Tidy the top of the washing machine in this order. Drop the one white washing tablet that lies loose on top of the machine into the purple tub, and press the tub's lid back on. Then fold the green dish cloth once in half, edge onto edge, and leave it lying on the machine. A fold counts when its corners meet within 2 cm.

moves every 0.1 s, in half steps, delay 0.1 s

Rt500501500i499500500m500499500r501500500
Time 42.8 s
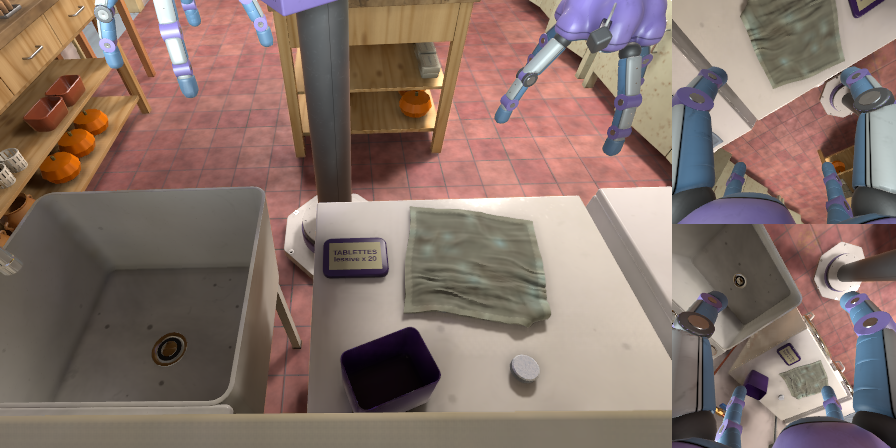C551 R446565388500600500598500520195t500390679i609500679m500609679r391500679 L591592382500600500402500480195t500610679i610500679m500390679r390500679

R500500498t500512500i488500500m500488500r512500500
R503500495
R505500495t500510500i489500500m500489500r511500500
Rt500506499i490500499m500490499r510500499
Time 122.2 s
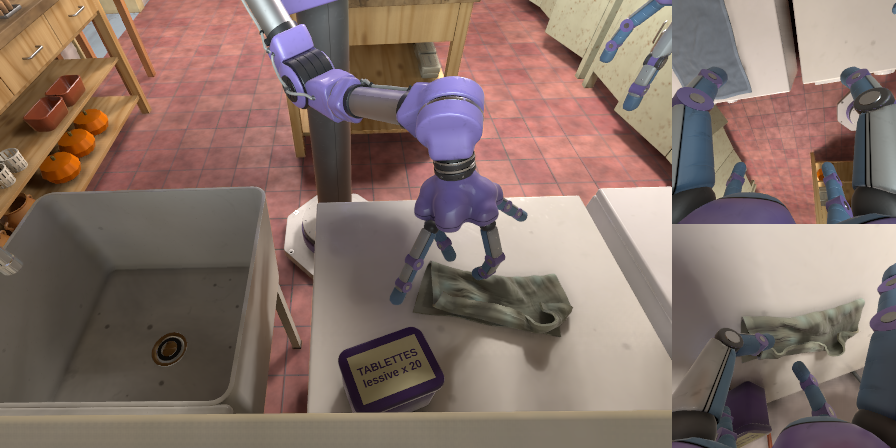C551 R551643342521594473550466420044t500468679i646500658m500532679r355500658 L641590399514599497417510445195t500610679i610500679m500390679r390500679

hold
hold
hold
R500510500
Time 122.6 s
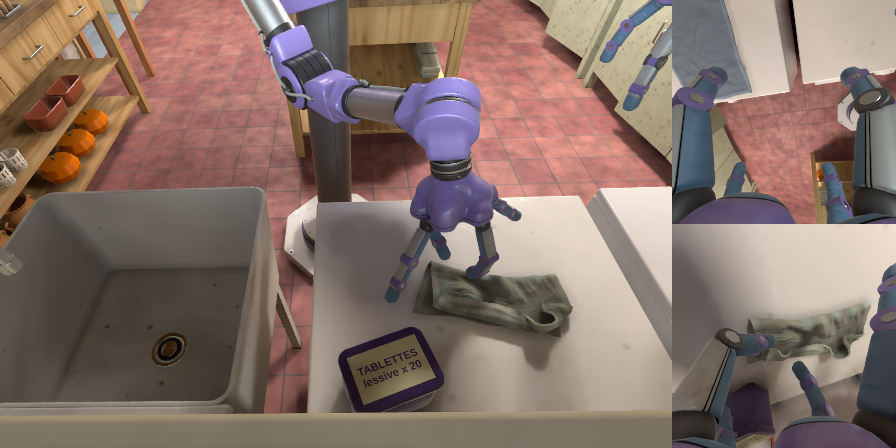C551 R550644342519595474551468420044t500468679i646500658m500532679r355500658 L641590399514599497417510445195t500610679i610500679m500390679r390500679

R498520500
R498532500
R498538500
R496540501
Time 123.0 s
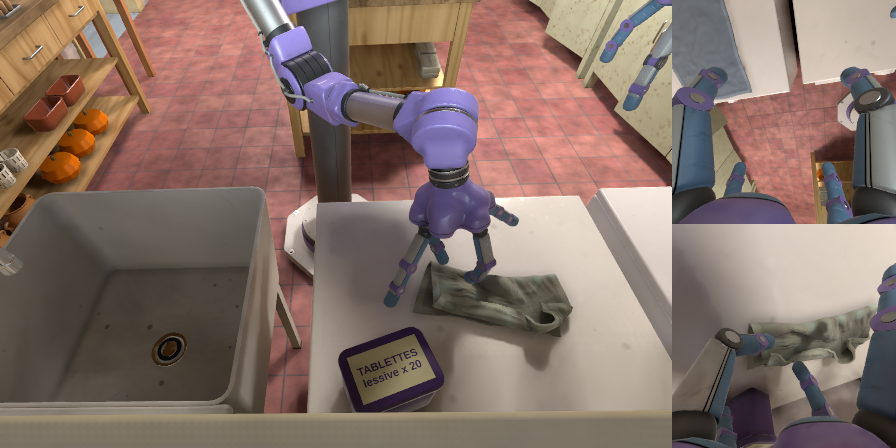C551 R550648342519595474551468420044t500468679i646500658m500532679r355500658 L641590399514599497417510445195t500610679i610500679m500390679r390500679

R496532501
R495520503
R492512508
R482506518t500499500
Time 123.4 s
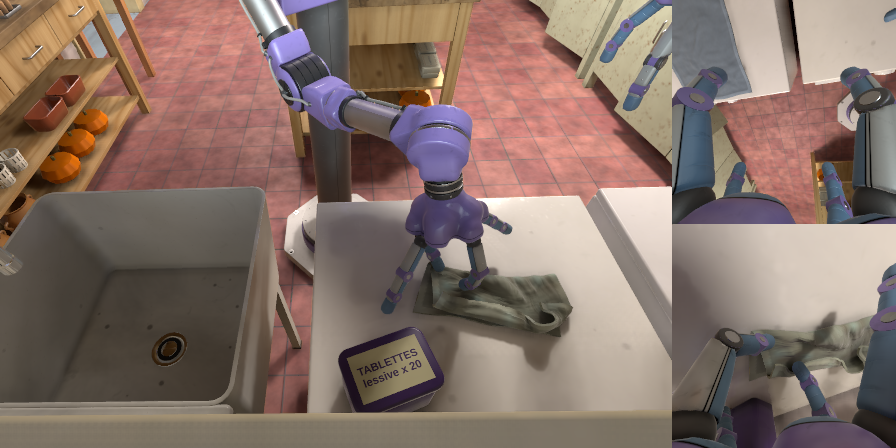C551 R549654343519595474551468420044t500469679i646500658m500532679r355500658 L641590399514599497417510445195t500610679i610500679m500390679r390500679

R469504528502502500500
R462502535
R459502538502500502500t500497501
R458502540t500496501
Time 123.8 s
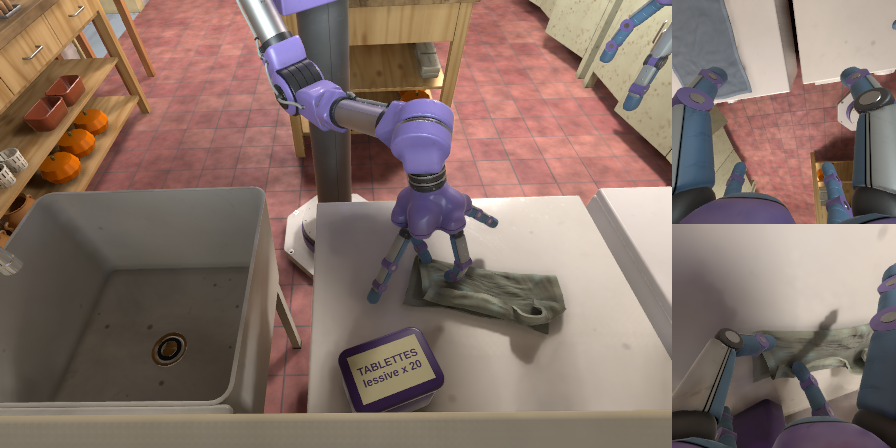C551 R542654348519595474550468419043t500470678i646500658m500532679r355500658 L641590399514599497417510445195t500610679i610500679m500390679r390500679

R458502540502500502500
R456502540503500503500t500496501
R456502540
R459504536
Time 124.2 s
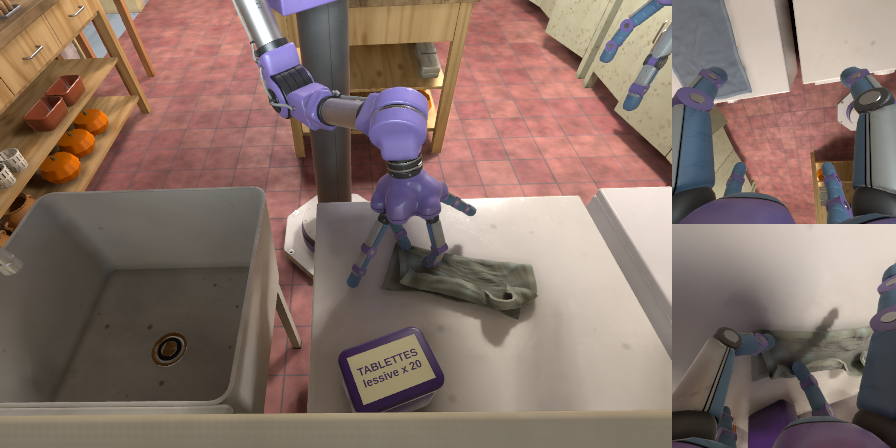C551 R533654357518595475551469419045t500468678i646500658m500532679r355500658 L641590399514599497417510445195t500610679i610500679m500390679r390500679

R464502533502500502500
R477490522
R488478510502500502500t500497502
R496466501
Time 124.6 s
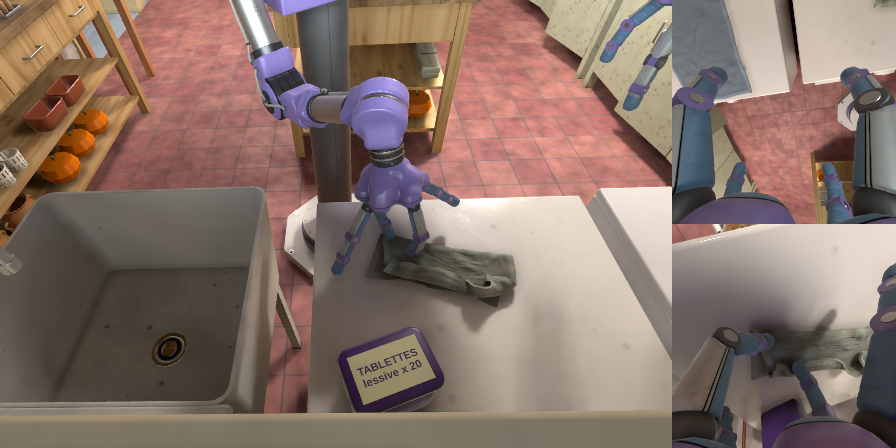C551 R527653362517595475551470419046t500466679i646500658m500532679r355500658 L641590399514599497417510445195t500610679i610500679m500390679r390500679

R497460495502500502500t500501500
R496460483505500503500t500502499
R492462472505500505500t500502499
R492470470505500505500
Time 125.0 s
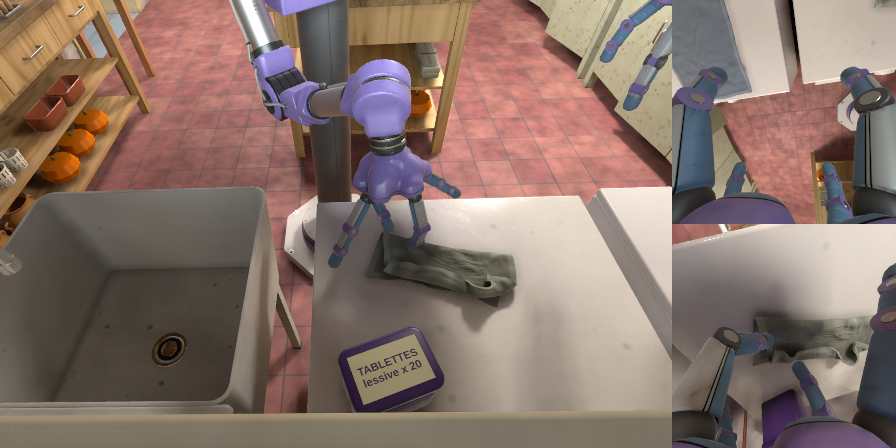C551 R526645360515596477551473419046t500466679i646500658m500532679r355500658 L641590399514599497417510445195t500610679i610500679m500390679r390500679

R495478478503500503500t500501500
R499490487
R499496496
R500500500
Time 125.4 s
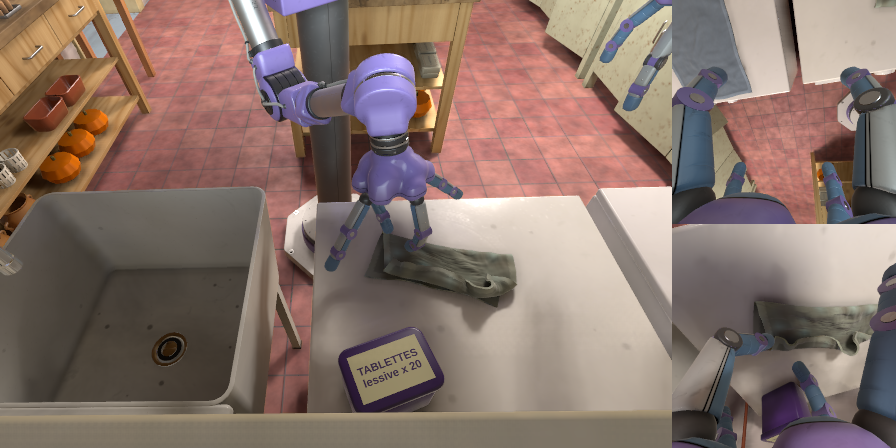C551 R525642356513597479552475418045t500467679i646500658m500532679r355500658 L641590399514599497417510445195t500610679i610500679m500390679r390500679

hold
hold
hold
R511500494502498500500t500507500m500494500
R525502487502494502500t500513500m500488500
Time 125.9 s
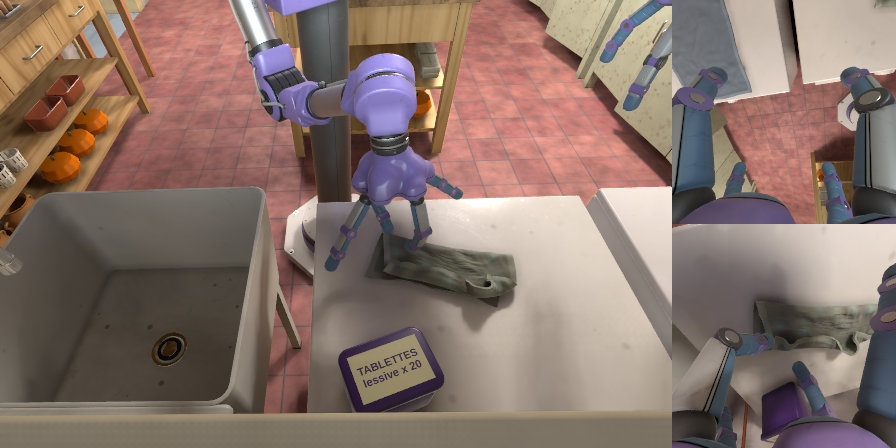C551 R525642356513597479552475418045t500468679i646500658m500532679r355500658 L641590399514599497417510445195t500610679i610500679m500390679r390500679

R546500475500488502500t500502499m500497499
R562500469499484504500t500507497i497500503m500489496r502500502
R572500463499482504500t500503499i499500500m500497499r500500499
R576502461497480503500t500510497i497500502m500490496r502500502
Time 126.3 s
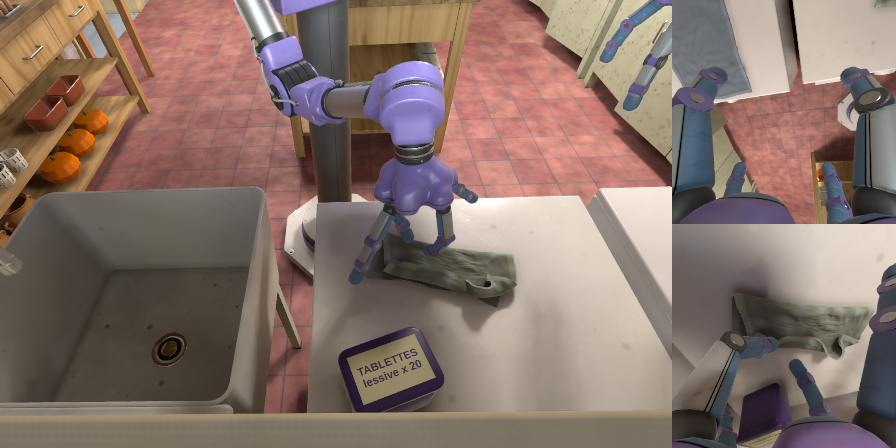C551 R536642351513597481560477423027t500476678i645500658m500523677r355500658 L641590399514599497417510445195t500610679i610500679m500390679r390500679

R574500461498480502500t500511495i495500504m500486493r505500504
R574500463498482502500t500500502i504500496m500499502r497500497
R574500463498482502500t500498501i506500495m500501501r497500497
R572502463498482502500t500494504i508500493m500507505r495500496
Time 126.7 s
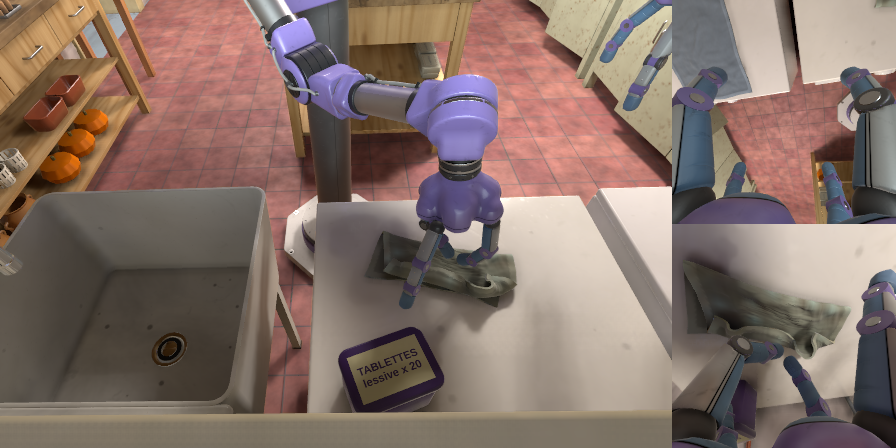C551 R551642343513598483570479432011t500484676i639500664m500514675r358500661 L641590399514599497417510445195t500610679i610500679m500390679r390500679

R565504465498484502500
R554512469498488502500i504500496m500503502
R538522476498492500500i504500496
R522530482i505500496
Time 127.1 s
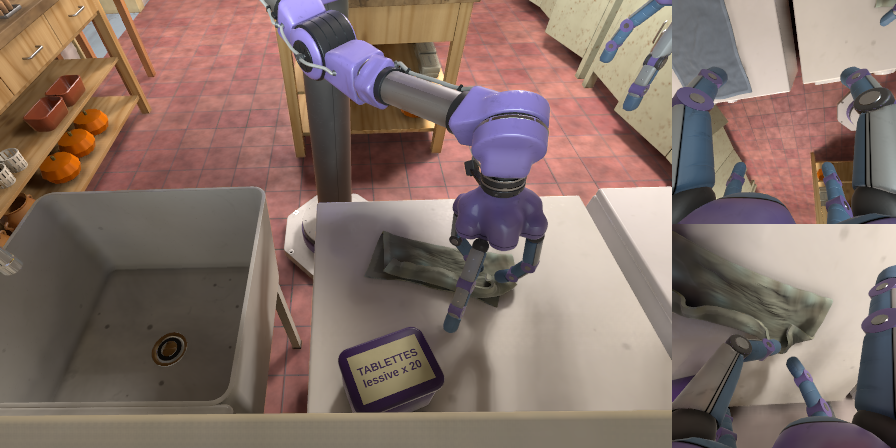C551 R564644337513598484577480440020t500480679i642500661m500519678r354500657 L641590399514599497417510445195t500610679i610500679m500390679r390500679

R510532490i503500497
R504528493i504500497
R501524496i501500499
R500522498
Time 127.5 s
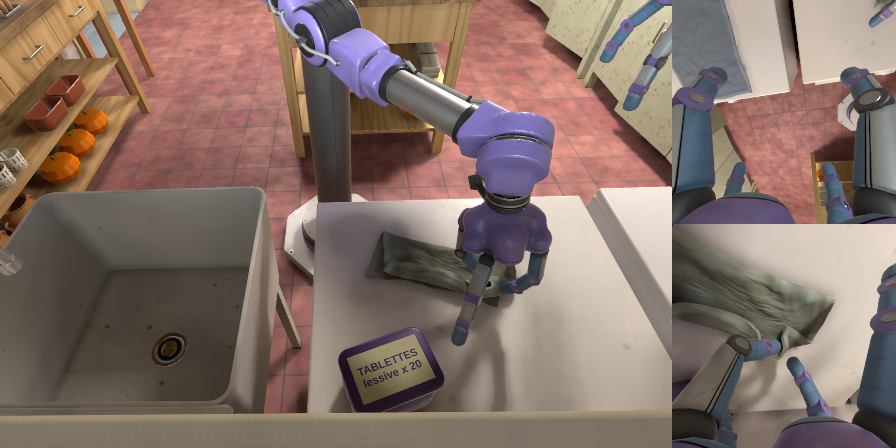C551 R566650335513598484578480441020t500480679i646500657m500520678r354500657 L641590399514599497417510445195t500610679i610500679m500390679r390500679

R502518500
R502510498i501500499
hold
Ri503500497
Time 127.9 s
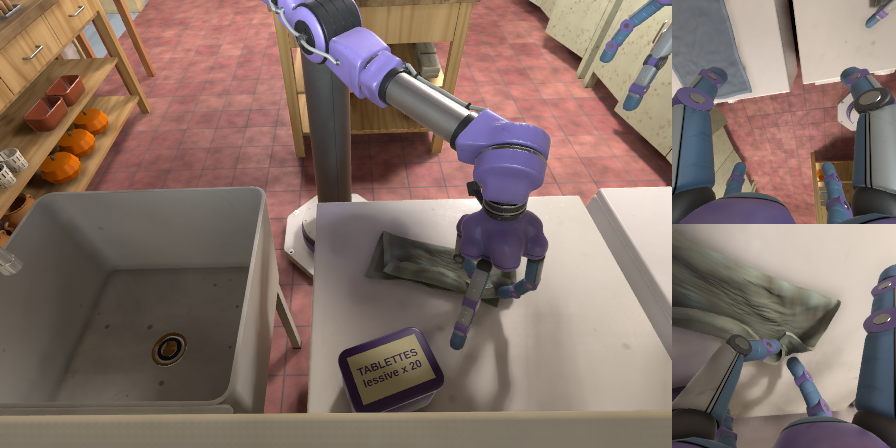C551 R566654335514598484578479441020t500480679i644500659m500520678r354500657 L641590399514599497417510445195t500610679i610500679m500390679r390500679

hold
R498502500
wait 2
Rt500505500i502500498m500496500
hold
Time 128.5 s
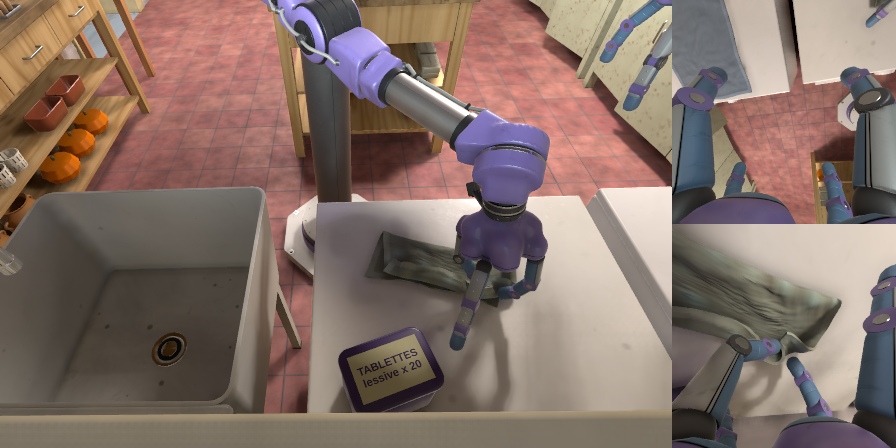C551 R566654334514598484578479441020t500480679i644500660m500520678r354500657 L641590399514599497417510445195t500610679i610500679m500390679r390500679

Rt500505500m500496500
Rt500505500m500495500
Rt500505500m500496500
Rt500505500m500495500
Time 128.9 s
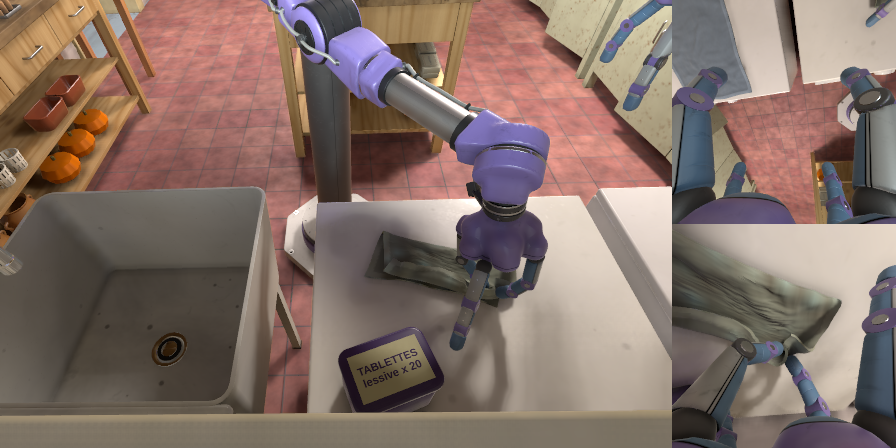C551 R566654334514598484578479441010t500486679i643500660m500516679r354500657 L641590399514599497417510445195t500610679i610500679m500390679r390500679

Rt500505500m500495500
Rt500505500m500495500
Rt500506500m500494500
Rt500508500m500492501
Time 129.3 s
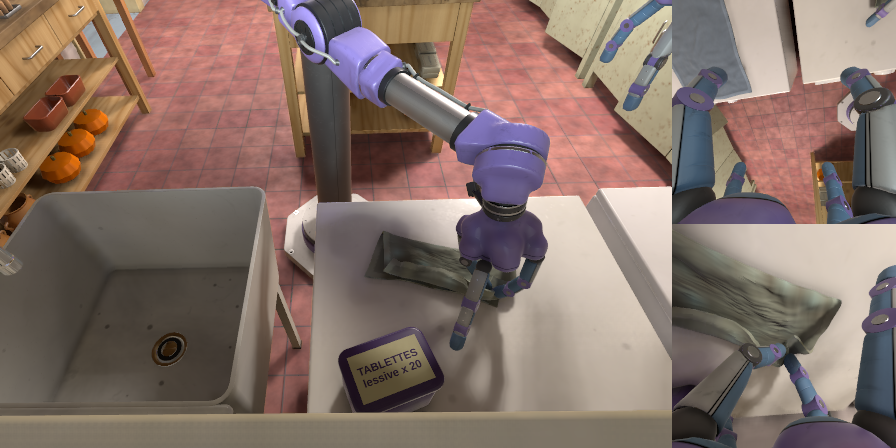C551 R566654334514598484578479441002t500490680i643500661m500512680r354500657 L641590399514599497417510445195t500610679i610500679m500390679r390500679

Rm500491500
Rt500510495i502500498m500488494r501500501
Rt500515493i499500501m500481490r505500504
Rt500518491i494500505m500477488r508500507
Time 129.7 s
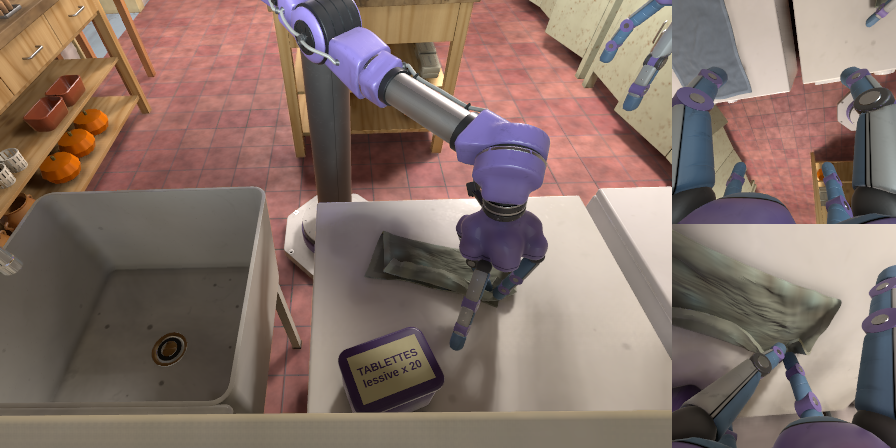C551 R566654334514598484578479441000t500491683i643500661m500511684r354500658 L641590399514599497417510445195t500610679i610500679m500390679r390500679

Ri492500506r508500506
Ri491500507r508500506
Ri493500505r508500506
Ri493500505r508500505
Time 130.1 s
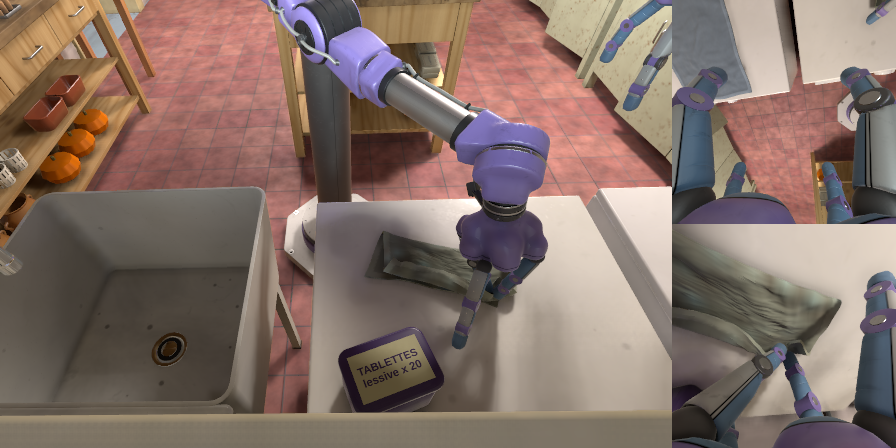C551 R566654334514598484578479441000t500492683i635500667m499510684r363500665 L641590399514599497417510445195t500610679i610500679m500390679r390500679

Ri496500503r508500505
Ri496500502r508500505
Ri499500500r508500505
Rr509500505
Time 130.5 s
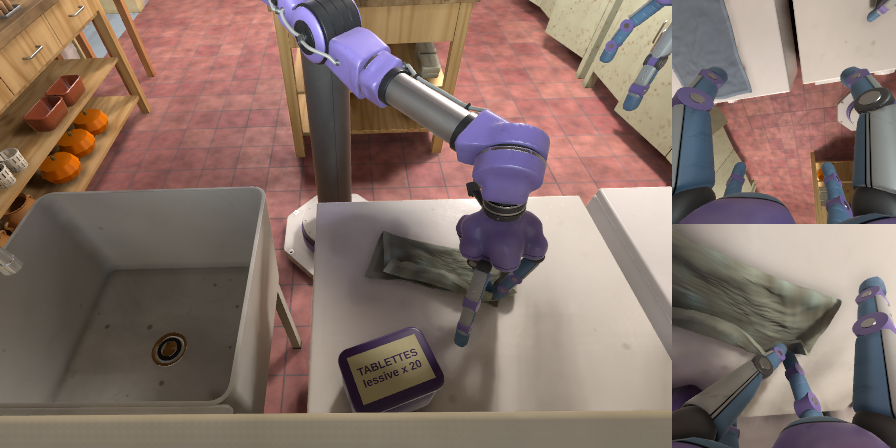C551 R566654334514598484578479441000t500492683i629500671m499510684r372500671 L641590399514599497417510445195t500610679i610500679m500390679r390500679

R500498502500502500500r506500503
R500494502502508500500
R498486502504516499500r503500501
R496478501504524499500r503500501
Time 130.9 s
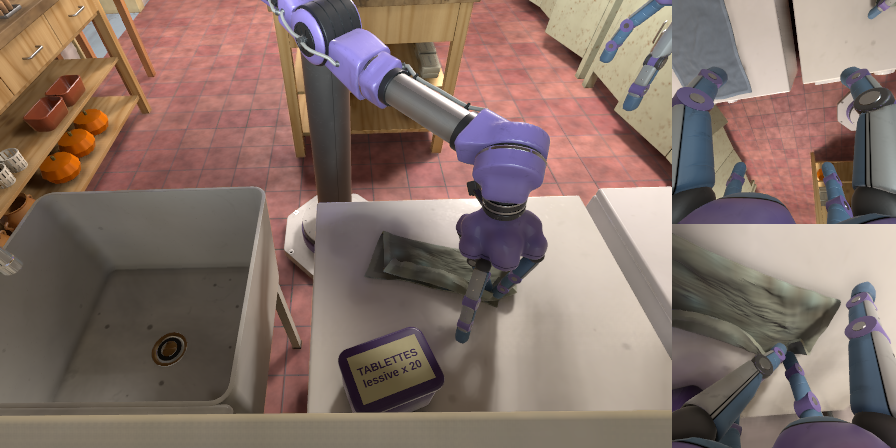C551 R566653335513598484576480439000t500492683i623500675m499510684r380500676 L641590399514599497417510445195t500610679i610500679m500390679r390500679

R493478505506530499500r503500501
R495480505509532498500r502500501
R495482505507532497500
R490486506506534499500
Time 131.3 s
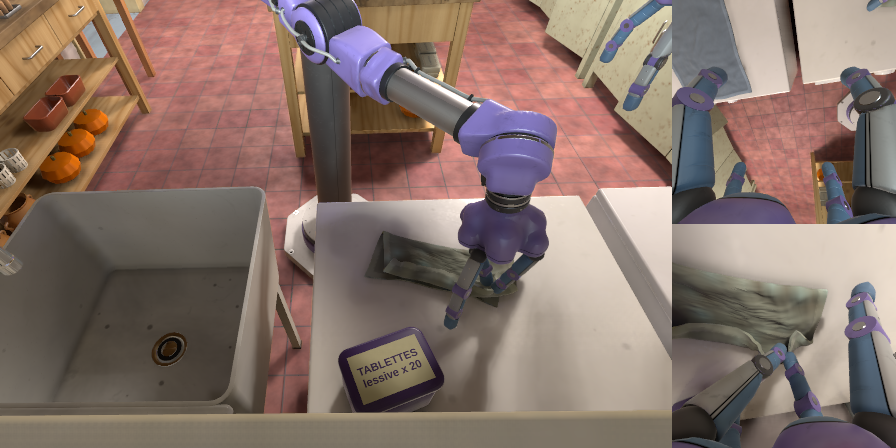C551 R565649335511598486562482424000t500492683i623500675m500510684r384500677 L641590399514599497417510445195t500610679i610500679m500390679r390500679

R492490510506534499500
R492490508506534499500
R492492508506534499500
R492490507506534499500
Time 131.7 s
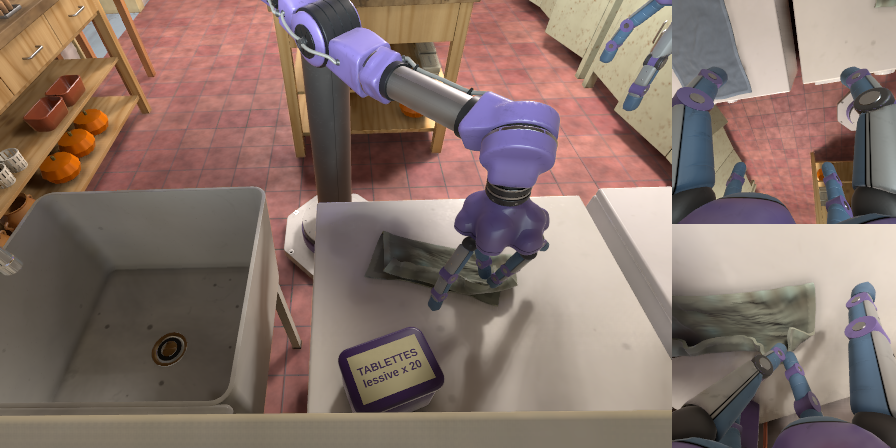C551 R563646337509599487541485410000t500492683i623500675m500510684r384500677 L641590399514599497417510445195t500610679i610500679m500390679r390500679

R492490508506534499500
R492490508506534499500
R492490508507534497500
R492490507507532497500
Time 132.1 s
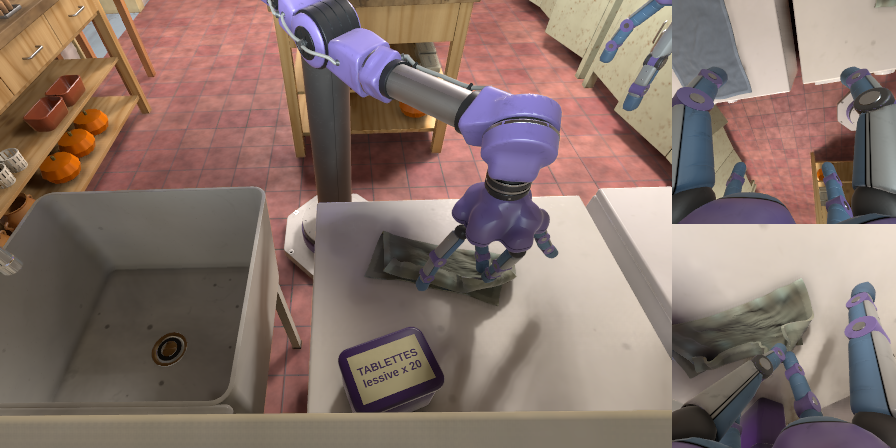C551 R561644339507599490517489402000t500492683i623500675m500510684r384500677 L641590399514599497417510445195t500610679i610500679m500390679r390500679

R493492505506528499500
R495494503504520501500
R497496503502512500500
R500498502502504500500
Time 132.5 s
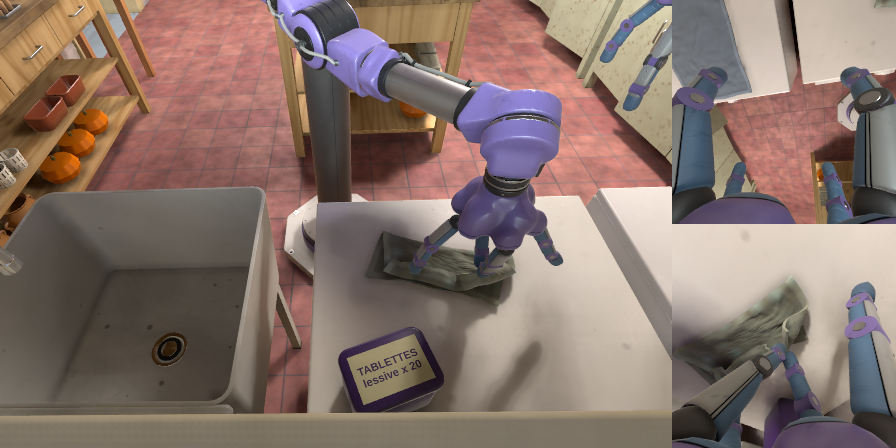C551 R560643340506600492497492400000t500492683i623500675m500510684r384500677 L641590399514599497417510445195t500610679i610500679m500390679r390500679

hold
hold
hold
hold
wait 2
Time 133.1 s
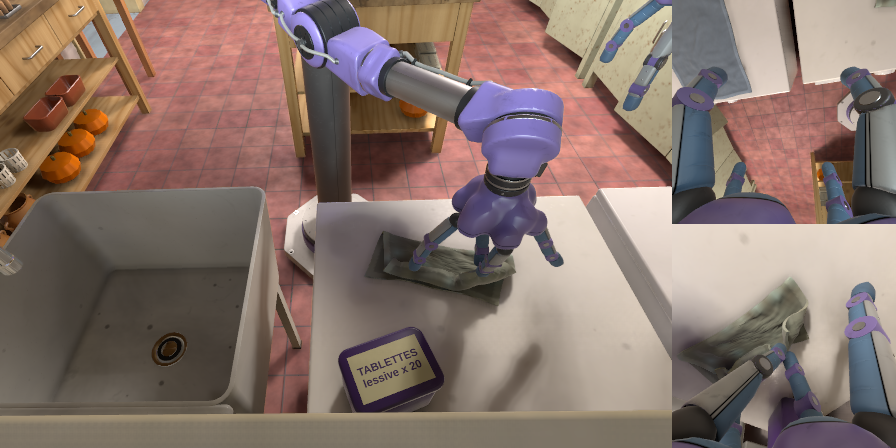C551 R560642340506600493495493400000t500492683i623500675m500510684r384500677 L641590399514599497417510445195t500610679i610500679m500390679r390500679

R501496506500502500500
R501490513502504500500
R504480521504508501500
R506472530505512503500
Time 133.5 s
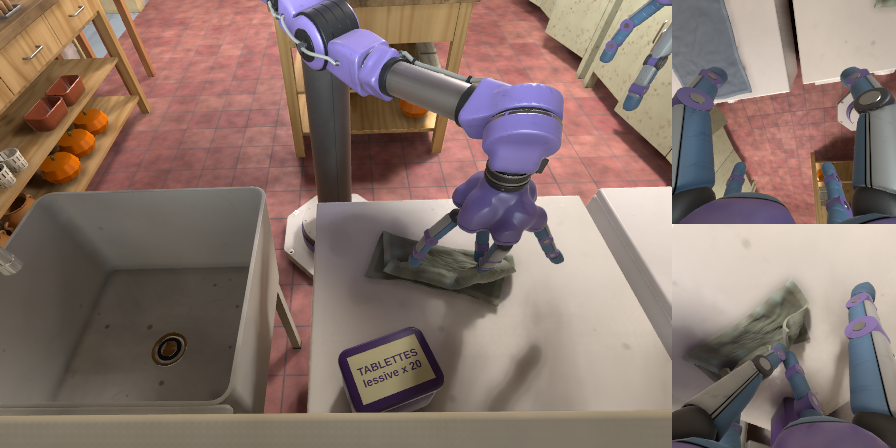C551 R560641342505600493493494400000t500492683i623500675m500510684r384500677 L641590399514599497417510445195t500610679i610500679m500390679r390500679

R506472536507512506500
R508474537507510504500
R508482537505508503500
R508490537503508503500
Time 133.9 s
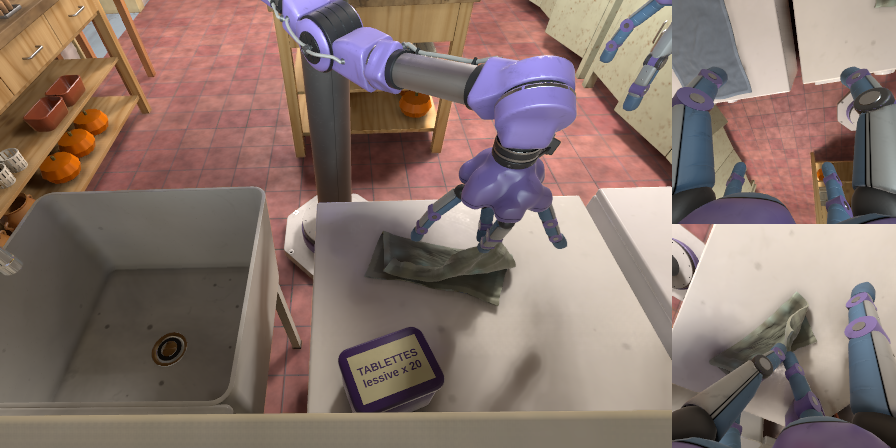C551 R561635349503600497485497401000t500492683i623500675m500510684r384500677 L641590399514599497417510445195t500610679i610500679m500390679r390500679

R510496539503506503500
R512496538503506503500
R510496537503506503500
R510496537503506503500
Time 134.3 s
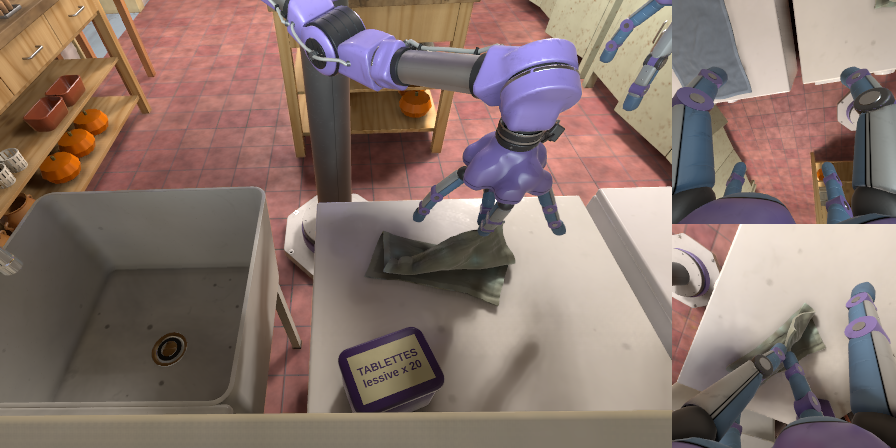C551 R563634357501600499481499402000t500492683i623500675m500510684r384500677 L641590399514599497417510445195t500610679i610500679m500390679r390500679

R508498528
R504500517502502500500
R500498508
R501500504502500500500
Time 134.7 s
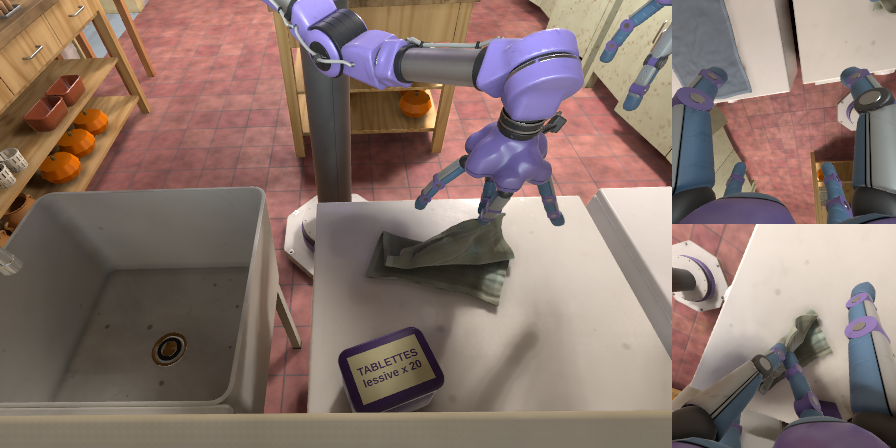C551 R564634362500600500478500402000t500492683i623500675m500510684r384500677 L641590399514599497417510445195t500610679i610500679m500390679r390500679

R502500500
hold
hold
hold
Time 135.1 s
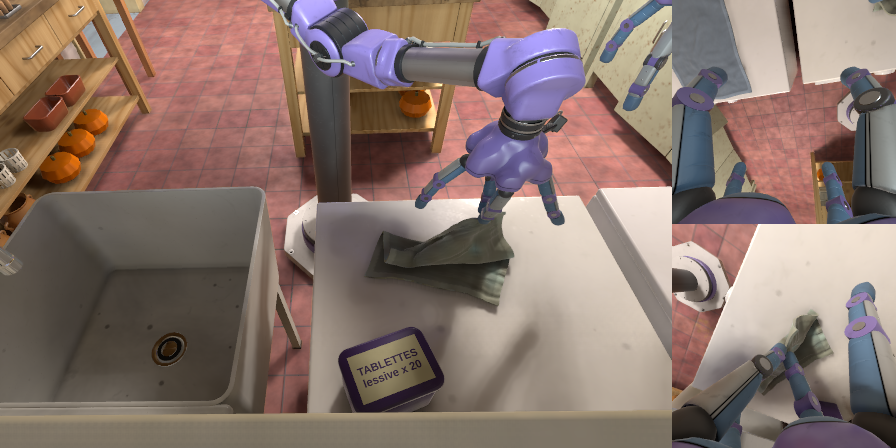C551 R565633362500600501478501402000t500492683i623500675m500510684r384500677 L641590399514599497417510445195t500610679i610500679m500390679r390500679

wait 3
R500496502
R501492504
R502486509
R503480513
R505476515
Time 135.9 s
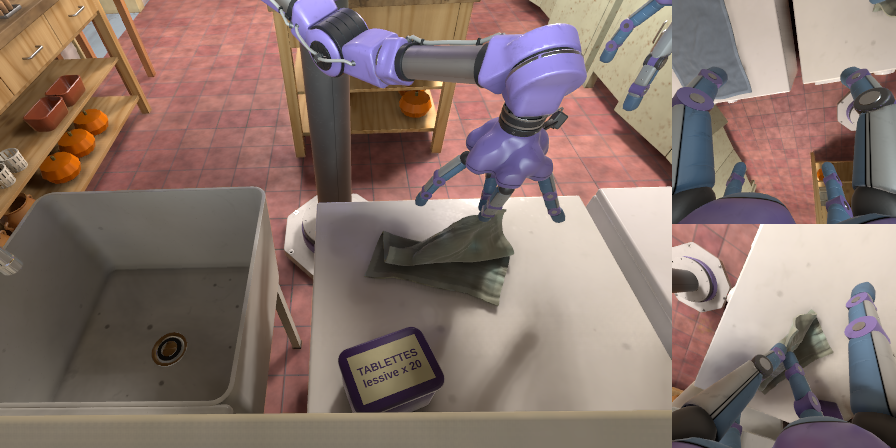C551 R565632363500600501478501402000t500492683i623500675m500510684r384500677 L641590399514599497417510445195t500610679i610500679m500390679r390500679

R505476513
R504482509
R503488507
hold
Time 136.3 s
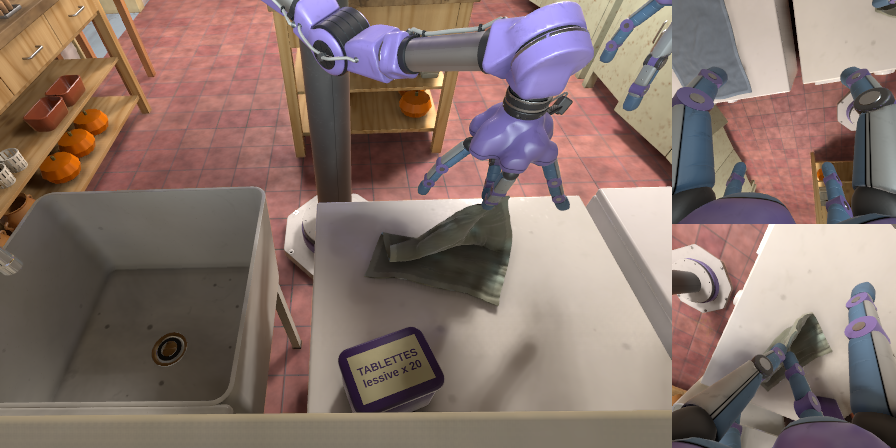C551 R566627366500600500478500402000t500492683i623500675m500510684r384500677 L641590399514599497417510445195t500610679i610500679m500390679r390500679

R500498502
hold
R500500500
hold
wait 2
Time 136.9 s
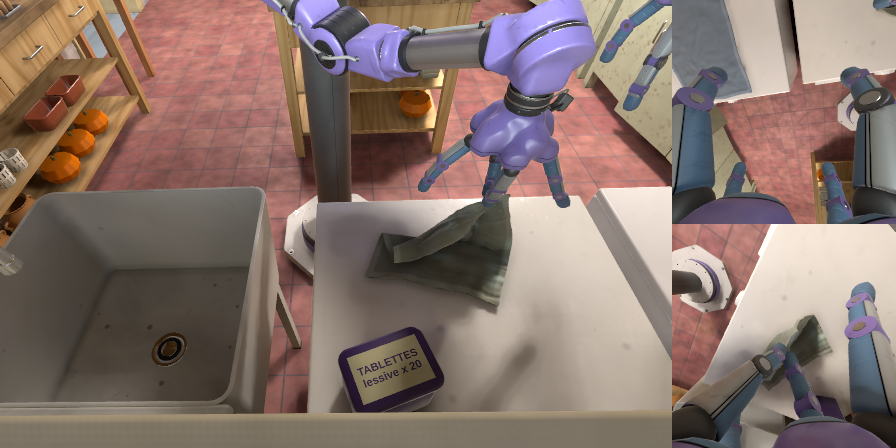C551 R566627367500600501478501402000t500492683i623500675m500510684r384500677 L641590399514599497417510445195t500610679i610500679m500390679r390500679

hold
R499502494
R497504485
R492508470
R489512459
R486516450
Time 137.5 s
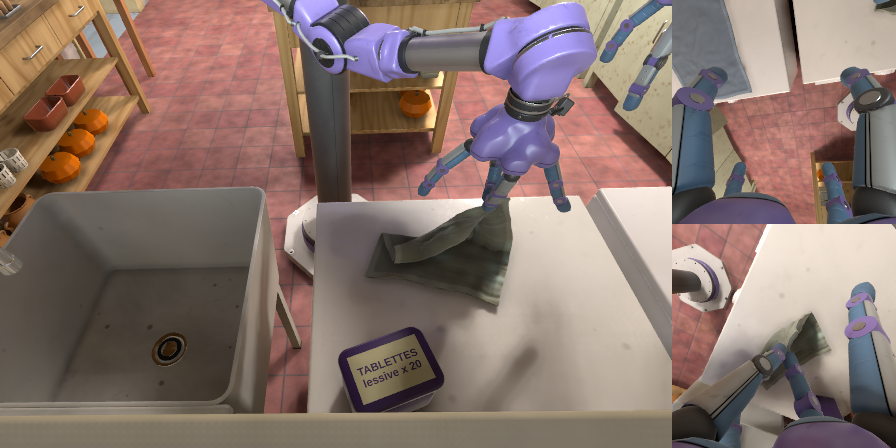C551 R565627363500600501478501402000t500492683i623500675m500510684r384500677 L641590399514599497417510445195t500610679i610500679m500390679r390500679

R487520448
R486522450498498500500
R488524452
R489526455496496499500
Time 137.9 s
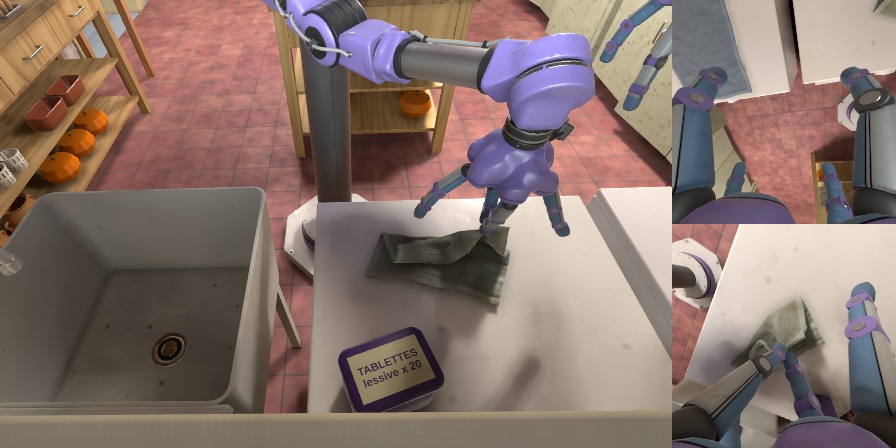C551 R562632353499600501479501402000t500492683i623500675m500510684r384500677 L641590399514599497417510445195t500610679i610500679m500390679r390500679

R489530457494494499500
R488536461490494498500
R490540463488494497500
R493546468488494499500
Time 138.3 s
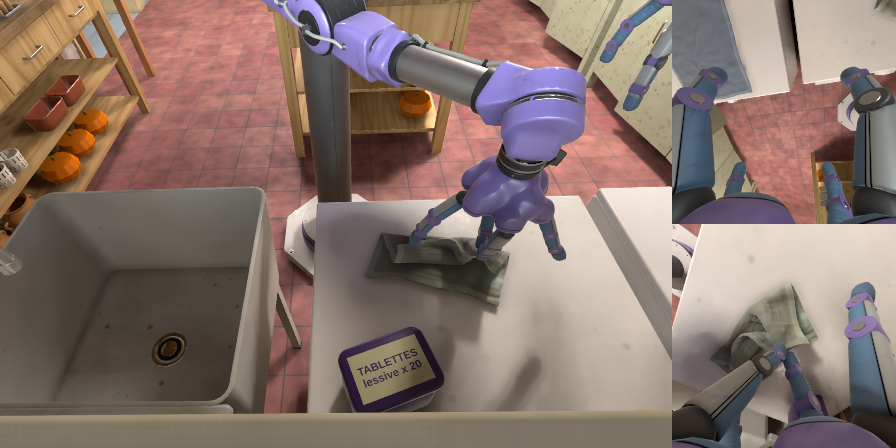C551 R560638344500600498482498402000t500492683i623500675m500510684r384500677 L641590399514599497417510445195t500610679i610500679m500390679r390500679

R496546472488494499500
R496544479488496499500
R497540485490498500500
R498534489492498500500
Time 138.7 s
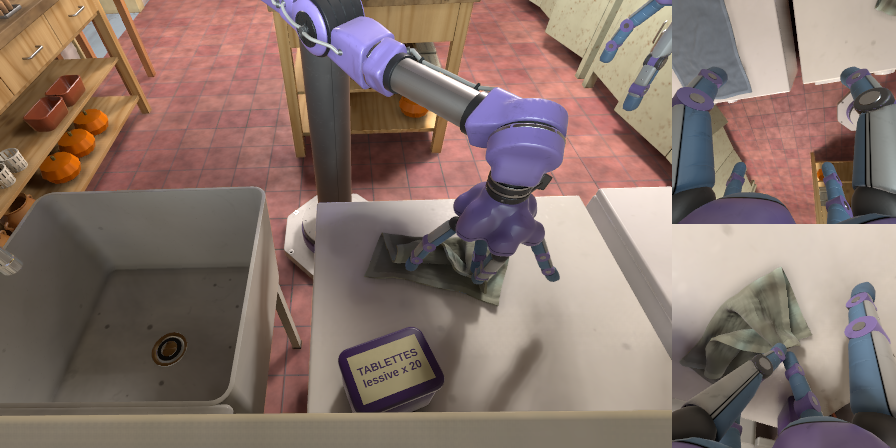C551 R558647338500600490486490401000t500492683i623500675m500510684r384500677 L641590399514599497417510445195t500610679i610500679m500390679r390500679

R499528494492498498500
R499522496494500499500
R500514498
R502504498
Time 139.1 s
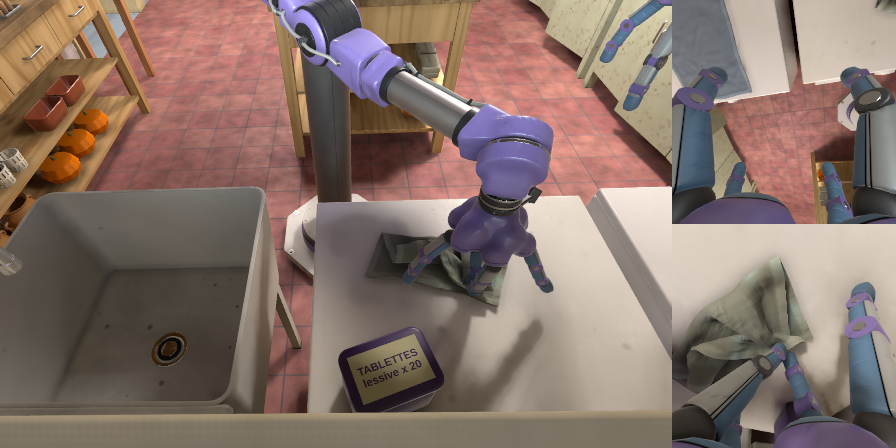C551 R558653336501599485487486402000t500492683i623500675m500510684r384500677 L641590399514599497417510445195t500610679i610500679m500390679r390500679

R500502500
hold
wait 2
R500498498
R503496497498500502500
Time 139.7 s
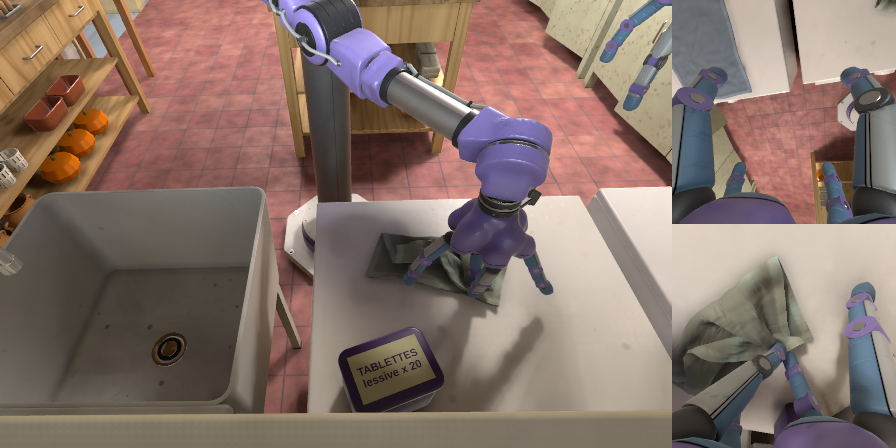C551 R558654336501599485487485402000t500492683i623500675m500510684r384500677 L641590399514599497417510445195t500610679i610500679m500390679r390500679

R506494493496500501500
R508494492494500499500
R506498491494500499500
R506504493494500499500
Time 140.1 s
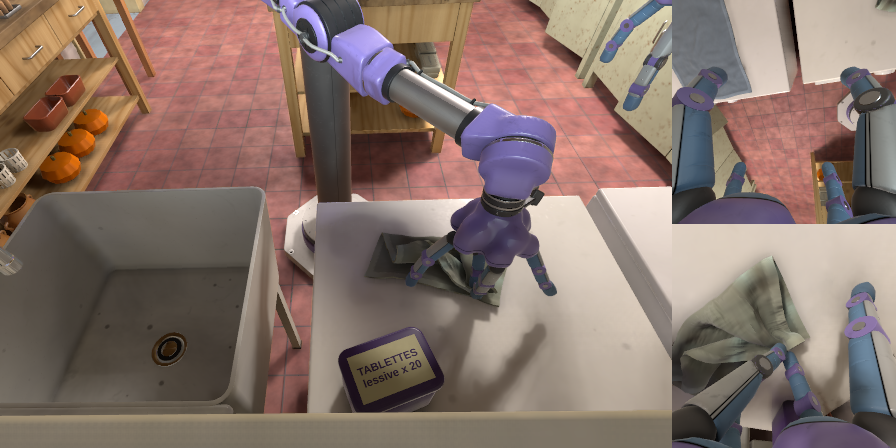C551 R559652335501598482486482402000t500492683i623500675m500510684r384500677 L641590399514599497417510445195t500610679i610500679m500390679r390500679

R506504493
R503504495496500501500
R503502497
hold
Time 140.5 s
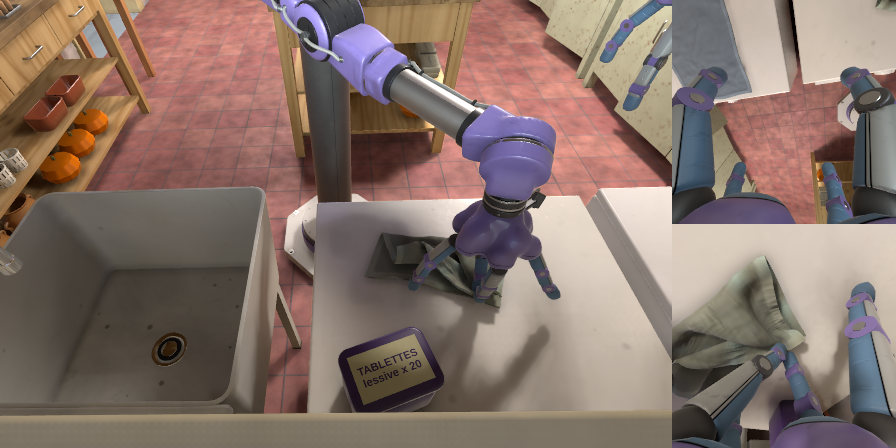C551 R560653333501598479486479403000t500492683i623500675m500510684r384500677 L641590399514599497417510445195t500610679i610500679m500390679r390500679

hold
Ri506500497
R500500498t500510494m500485491r492500496
R499500496498500500500t500497497i512500492m500500495r483500491
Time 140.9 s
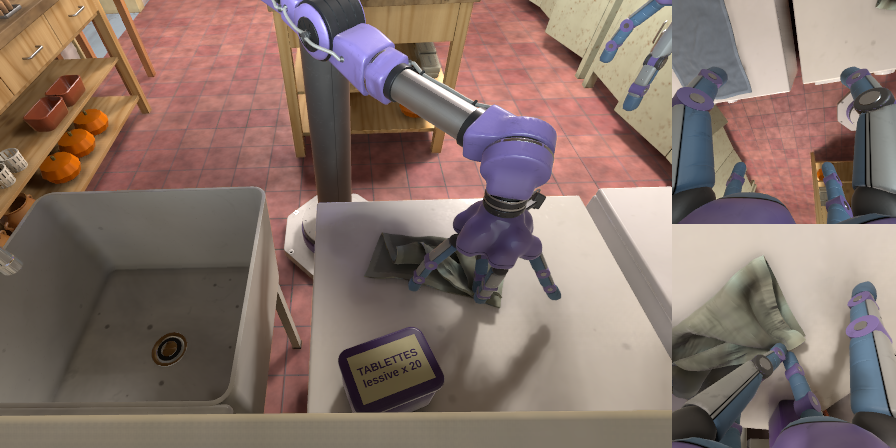C551 R560654333500598479486479403000t500492683i625500674m500510684r384500677 L641590399514599497417510445195t500610679i610500679m500390679r390500679

R497500493t500487498i515500489m500513498r477500486
R497502493498500500500t500487497m500516498r479500486
R500500492496500499500t500485498m500512496r486500489
R499502494t500495498i505500496m500505497r491500492
